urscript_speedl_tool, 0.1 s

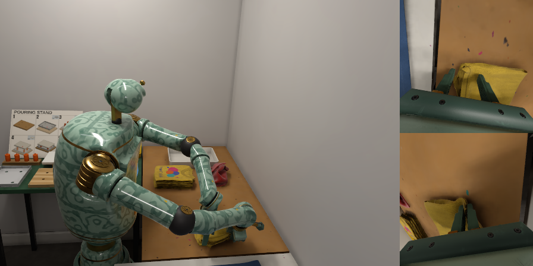R 195 857 1116, -9 86 51, 15 51 -84, 7. L 72 835 1070, -6 98 20, -14 -20 97, 52. Base. Camera 878, 2 34 94, 100 -7 0

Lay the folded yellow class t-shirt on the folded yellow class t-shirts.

speedl(in_tool([0.000, 0.000, 0.000, 0.00, 0.00, 0.00]), a=5) # right
rq_move(242) # right
speedl(in_tool([-0.007, -0.010, 0.052, 0.00, 0.00, 0.00]), a=5) # left
rq_move(134) # left
set_base([0.000, 0.000, 0.00])
